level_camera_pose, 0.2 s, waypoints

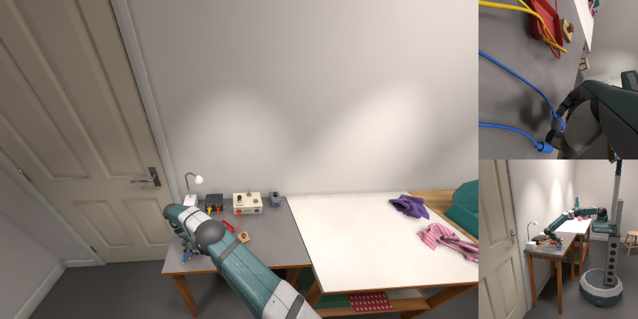R -230 809 400, -14 89 -43, 98 7 -18, 1, tips 18 35 106, 19 58 107, 6 43 70. Base. Camera 827, 0 54 84, 100 0 0
R442702350486589457598507482001t500500500i500500500m500500500 B500500500

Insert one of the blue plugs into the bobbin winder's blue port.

R442695353476586455597524494000t500502499i501497498m500500497
